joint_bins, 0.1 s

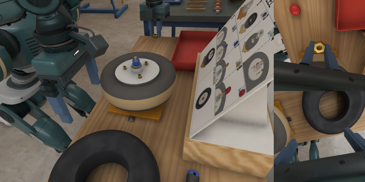R joints 139 48 -124 91 -60 96 -146, 457 -297 266, 1 -1 -100, 0 -100 1, 110. L joints 127 36 -125 91 -60 80 115, 494 207 176, 0 -1 -100, 95 -30 0, 23. Torso joints 260. Base. Camera 685 -541 529, -29 70 -65, 95 30 -10

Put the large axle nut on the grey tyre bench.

128 128 128 127 128 128 128 255 122 140 130 129 118 128 112 0 127 128 128 128
